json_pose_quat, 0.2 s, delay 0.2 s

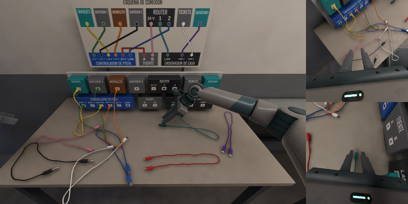R 693 -69 55, 7 57 -82, 99 -13 0, 30. L 499 550 245, 47 -33 -82, -57 -82 0, 30. Base. Head 0 36. Camera 139 1 590, 81 0 -59, 0 -100 0
{"right": {"position": [0.693, -0.069, 0.055], "rotation": [0.200, -0.718, -0.628, -0.226], "gripper": 0.030}, "left": {"position": [0.499, 0.550, 0.245], "rotation": [0.090, 0.911, -0.283, 0.286], "gripper": 0.030}, "base": [0.000, 0.000, 0.000], "head": [-0.002, 0.628]}

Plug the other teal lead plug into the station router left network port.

{"right": {"position": [0.694, -0.069, 0.015], "rotation": [0.198, -0.718, -0.629, -0.224]}, "left": {"position": [0.500, 0.551, 0.245], "rotation": [0.089, 0.911, -0.282, 0.286]}}
